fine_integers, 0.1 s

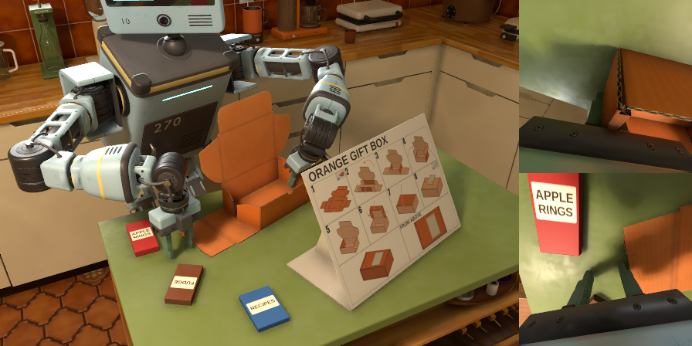R 525 -274 15, -1 -2 -100, -6 100 -2, 45. L 490 130 19, -44 -3 -90, 6 -100 0, 11. Base. Camera 1363 -688 762, -67 53 -51, 63 77 -2
52535,-27393,1531,957,-31308,244,4509,48961,12966,1884,30449,927,-7006,1104,0,0,0

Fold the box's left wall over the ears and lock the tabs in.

52603,-27319,631,893,-31300,241,4509,48721,12945,865,30295,926,-7544,812,5,-10,-3
